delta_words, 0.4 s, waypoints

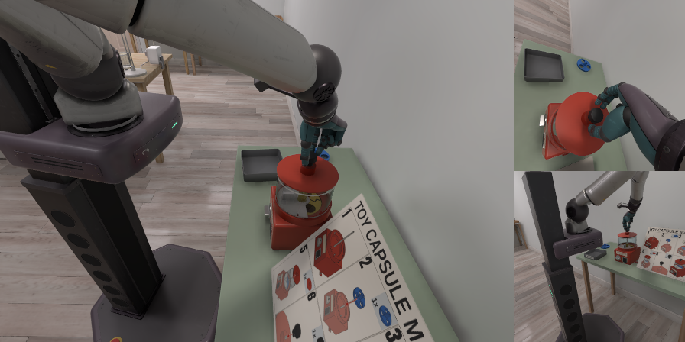R 131 312 466, -1 100 0, 55 0 84, 41, tips 15 19 125, 24 75 125, 6 75 125, -10 40 66, -21 39 59. Base. Camera 1293, 2 61 79, 100 -3 0

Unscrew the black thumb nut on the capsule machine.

R right 0 tipaway 0 close 10t500505500i500495500m500495500r500500499l499501500 B500500500
